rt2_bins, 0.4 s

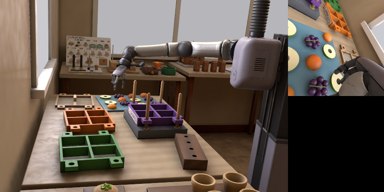R 645 -179 64, 0 0 -100, 51 86 0, 36, tips 13 6 105, 13 73 106, 5 36 62, -8 34 56. Base. Camera 475 1317 420, 3 -97 -25, -100 -4 7

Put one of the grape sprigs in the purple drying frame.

0 128 128 119 128 128 128 141 128 128 128 128 128 128 128 128 128 128 128 128 128 128 128
